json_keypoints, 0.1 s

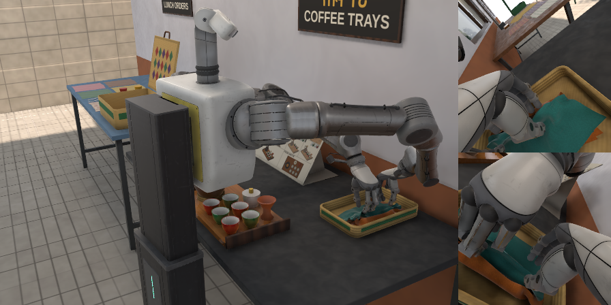R 686 -154 56, 0 0 -100, 11 99 0, 25, tips 15 30 134, 26 71 136, 7 72 135, -11 43 71. L 583 -137 57, 0 0 -100, 12 99 0, 26, tips 15 -30 134, 26 -72 135, 7 -72 135, -11 -43 72. Base. Camera -575 -1086 828, 50 79 -36, 83 -55 -4
{"right": {"points": [685.6, -154.3, 176.3, 683.4, -176.9, 56.3, 688.4, -131.7, 56.3], "thumb": [15.1, 29.8, 134.2], "index": [25.8, 71.2, 135.6], "middle": [7.0, 71.7, 135.4], "ring": [-10.8, 43.4, 70.9]}, "left": {"points": [582.4, -136.6, 176.6, 585.4, -113.9, 56.6, 580.0, -159.5, 56.6], "thumb": [15.1, -29.6, 134.1], "index": [25.6, -71.7, 135.4], "middle": [6.9, -71.7, 135.3], "ring": [-10.9, -43.3, 71.5]}, "base": [0.0, 0.0, 0.000]}

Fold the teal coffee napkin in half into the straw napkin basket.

{"right": {"points": [685.9, -153.7, 170.1, 684.2, -176.9, 50.2, 689.2, -131.9, 49.9], "thumb": [15.0, 30.0, 134.2], "middle": [7.0, 71.9, 135.4], "ring": [-10.8, 43.4, 71.0]}, "left": {"points": [581.7, -136.6, 170.4, 584.7, -113.8, 50.4, 579.2, -159.7, 50.4], "thumb": [14.9, -29.5, 134.1], "index": [25.1, -70.9, 135.3], "middle": [6.9, -70.9, 134.8], "ring": [-10.9, -43.3, 70.8]}}
